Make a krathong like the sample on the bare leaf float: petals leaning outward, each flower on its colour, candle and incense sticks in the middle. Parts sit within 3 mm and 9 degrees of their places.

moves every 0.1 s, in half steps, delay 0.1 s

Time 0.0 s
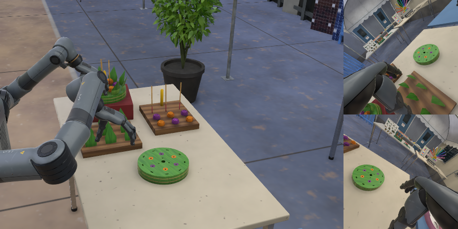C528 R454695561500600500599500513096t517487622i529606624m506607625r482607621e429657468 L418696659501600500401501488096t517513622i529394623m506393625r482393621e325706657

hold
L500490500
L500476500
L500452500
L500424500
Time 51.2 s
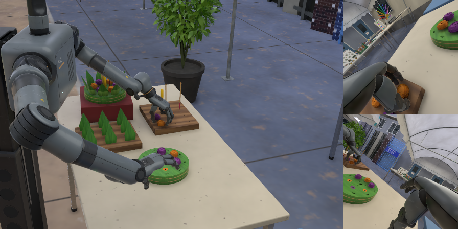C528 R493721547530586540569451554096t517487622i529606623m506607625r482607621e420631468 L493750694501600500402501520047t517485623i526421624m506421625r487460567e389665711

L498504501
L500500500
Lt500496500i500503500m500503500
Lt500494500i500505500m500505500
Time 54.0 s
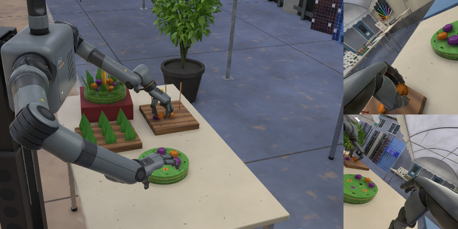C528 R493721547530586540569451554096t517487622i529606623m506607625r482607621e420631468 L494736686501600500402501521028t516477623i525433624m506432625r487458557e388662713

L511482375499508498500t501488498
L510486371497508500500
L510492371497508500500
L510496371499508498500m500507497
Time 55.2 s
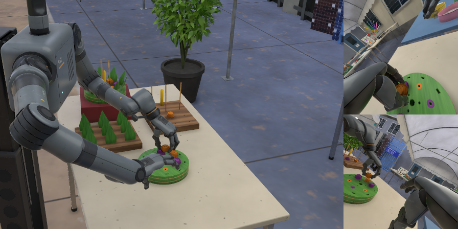C528 R493721547530586540569451554096t517487622i529606623m506607625r482607621e420631468 L499735605503600498407503537028t516477623i525433624m506433624r486457556e414695679

L502526472
L500528493
L498520501
hold
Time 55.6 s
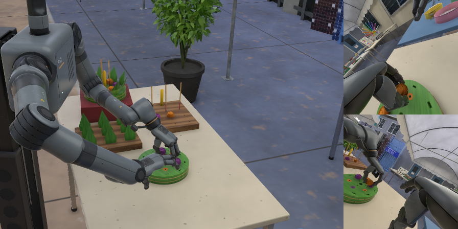C528 R493721547530586540569451554096t517487622i529606623m506607625r482607621e420631468 L500740599503600498407503537028t516477623i525433624m506433624r486457556e414697675

hold
hold
L501502502501500502500
L501506502501500504500
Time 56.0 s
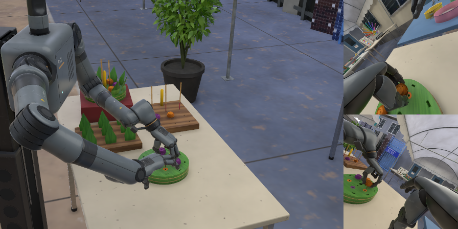C528 R493721547530586540569451554096t517487622i529606623m506607625r482607621e420631468 L500741599503600497407503537028t516477623i525433624m506433624r486457556e414697675

L500510500501500504500
L500510500502502503500
L500510500
L500510500
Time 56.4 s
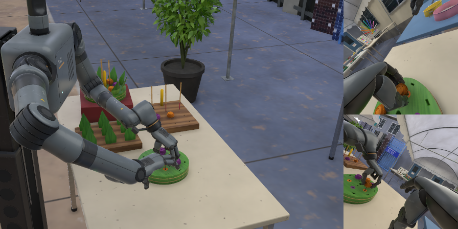C528 R493721547530586540569451554096t517487622i529606623m506607625r482607621e420631468 L500743600500600499407500537028t516477623i525433624m506433624r486457556e415696675

L500510500
L500510500
L500510500
L500510500
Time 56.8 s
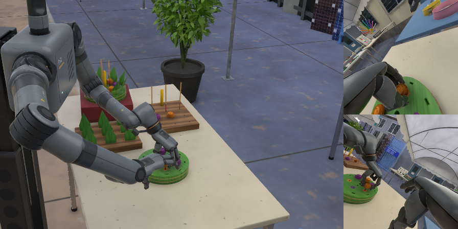C528 R493721547530586540569451554096t517487622i529606623m506607625r482607621e420631468 L500745600500600499407500537028t516477623i525433624m506433624r486457556e415697674

L500510500
L500512500
L500512500
L500510500e504498502
